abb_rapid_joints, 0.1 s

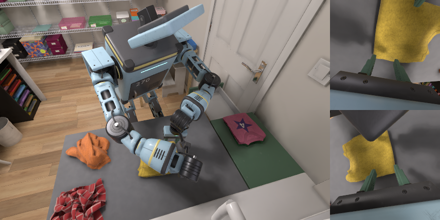R joints 104 16 -79 47 -83 107 -116, 568 -160 837, -47 13 -87, 50 86 -14, 50. L joints 104 -2 -86 75 86 -89 46, 451 -99 837, -18 -8 -98, -50 -85 16, 50. Torso joints 389. Base. Camera 787 -393 1553, -55 41 -73, 60 80 0
T_ROB_R: MoveAbsJ [104.2,16.2,-78.7,47.0,-83.3,106.5,-115.6], vmax, fine, tool0;
T_ROB_R: g_MoveTo 49.6;
T_ROB_L: MoveAbsJ [104.4,-2.4,-85.7,75.2,86.3,-89.1,46.2], vmax, fine, tool0;
T_ROB_L: g_MoveTo 49.6;
Set_torso [389.4];
Set_base [0.0,0.0,0.0];

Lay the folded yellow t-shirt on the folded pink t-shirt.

T_ROB_R: MoveAbsJ [104.1,16.7,-78.6,47.8,-83.2,106.4,-115.3], vmax, fine, tool0;
T_ROB_L: MoveAbsJ [104.5,-2.6,-85.8,75.1,86.2,-89.2,46.5], vmax, fine, tool0;
Set_base [3.4,5.8,0.6];
